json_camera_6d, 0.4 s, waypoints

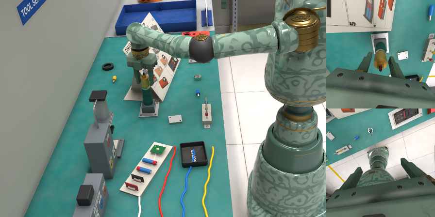R 260 -450 1545, 10 81 58, 24 -59 77, 110. L -73 -110 1502, 10 81 58, 92 15 -37, 47. Base. Camera 930, -10 -81 -58
{"right": {"position": [0.260, -0.450, 1.545], "rotation": [-0.965, -0.062, 0.255, 0.241, -0.589, 0.771], "gripper": 0.110}, "left": {"position": [-0.073, -0.110, 1.502], "rotation": [0.389, -0.565, 0.728, 0.916, 0.150, -0.373], "gripper": 0.047}, "base": [0.000, 0.000, 0.000]}

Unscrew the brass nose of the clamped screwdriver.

{"right": {"position": [0.260, -0.450, 1.545], "rotation": [-0.965, -0.062, 0.254, 0.241, -0.589, 0.771], "gripper": 0.110}, "left": {"position": [-0.073, -0.110, 1.502], "rotation": [0.957, -0.239, 0.164, 0.272, 0.537, -0.798], "gripper": 0.047}, "base": [0.000, 0.000, 0.000]}
